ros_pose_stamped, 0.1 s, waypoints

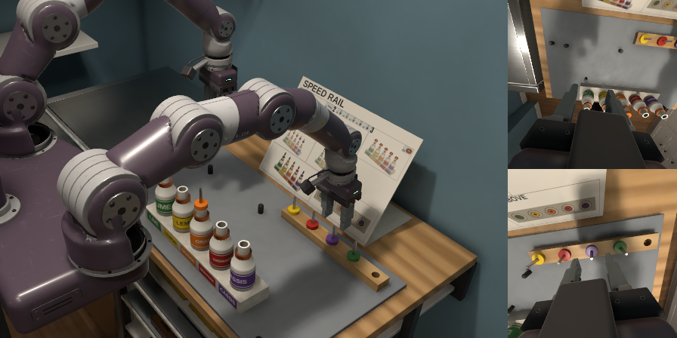R 624 -173 963, 9 0 -100, 4 -100 0, 47. L 512 150 1133, 0 0 -100, -8 -100 0, 53. Base. Camera -188 -831 1806, 53 63 -57, 78 -62 4
right_pose: {position: {x: 0.6242, y: -0.1726, z: 0.9632}, orientation: {x: 0.999, y: 0.018, z: 0.044, w: 0.001}}
right_gripper: {position: 0.0469}
left_pose: {position: {x: 0.5124, y: 0.1504, z: 1.1334}, orientation: {x: -0.999, y: 0.039, z: 0.001, w: 0.000}}
left_gripper: {position: 0.0528}
base: {forward: 0.0000, left: 0.0000, turn_left: 0.000}

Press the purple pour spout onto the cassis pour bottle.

right_pose: {position: {x: 0.6252, y: -0.1711, z: 0.9468}, orientation: {x: 0.999, y: 0.022, z: 0.043, w: -0.002}}
right_gripper: {position: 0.0476}
left_pose: {position: {x: 0.5121, y: 0.1507, z: 1.1336}, orientation: {x: -0.999, y: 0.039, z: 0.000, w: 0.000}}
base: {forward: 0.0004, left: 0.0005, turn_left: 0.000}
